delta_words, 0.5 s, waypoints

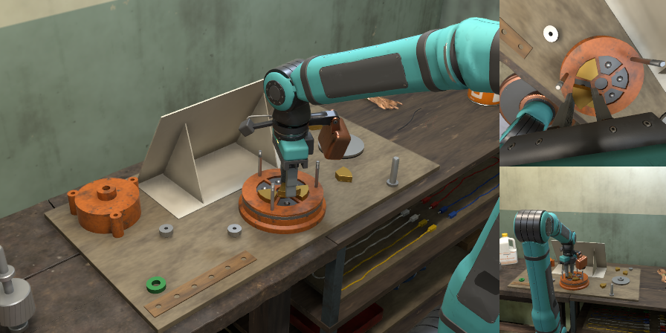R 81 745 1089, 1 100 0, -18 0 98, 32. Camera 841, 0 54 84, 100 0 0

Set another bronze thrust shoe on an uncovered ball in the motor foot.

R left 2 down 1 tipaway 0 close 32
